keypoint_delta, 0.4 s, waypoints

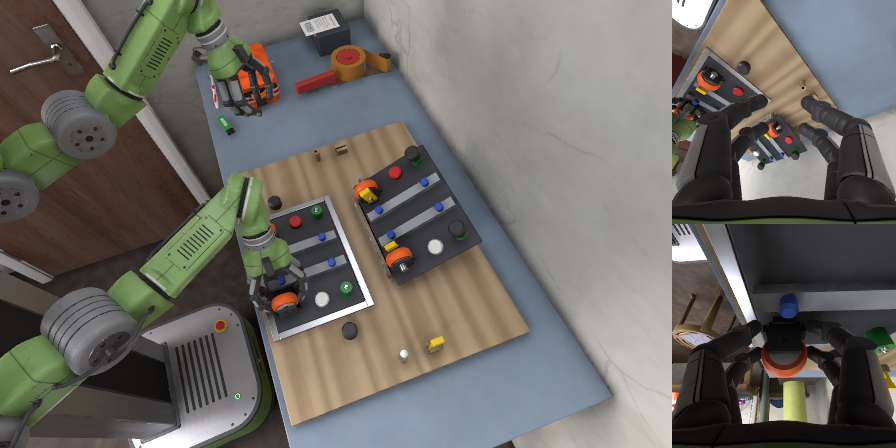R -178 798 275, 14 89 -44, 94 1 33, 47, tips 18 -32 146, 18 32 146, -18 33 147, -18 -33 147. L -225 607 658, 29 95 -12, 38 0 92, 36, tips 18 26 146, 18 -26 147, -18 -26 146, -18 26 147. Base. Camera 856, -7 87 49, 100 8 0

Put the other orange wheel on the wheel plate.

R500509500496501499505500503t500497500i500504500m500473492r500528491 L500500500498500496501500505t500500501i500499500m500499500r500500500 B500500500
